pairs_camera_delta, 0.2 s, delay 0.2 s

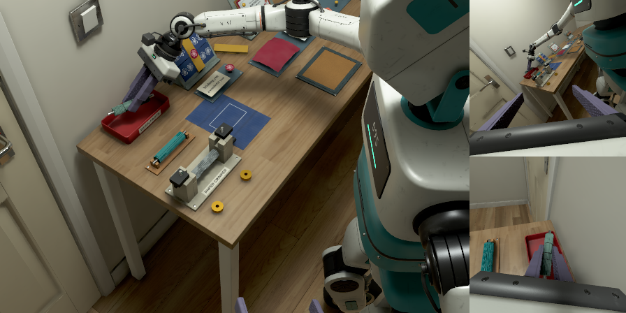R -281 -143 1462, -58 73 35, -53 -67 52, 23. L 75 261 932, -21 -49 85, 95 10 30, 128. Base. Camera 1956, 0 -61 -79

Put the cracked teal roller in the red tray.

R: position x=+0 y=+25 z=+33 rotation rx=-0.6 ry=-0.7 rz=-0.9 grip=-22 | L: position x=+0 y=+0 z=+0 | base forward=+0 left=+0 turn_left=+0.0
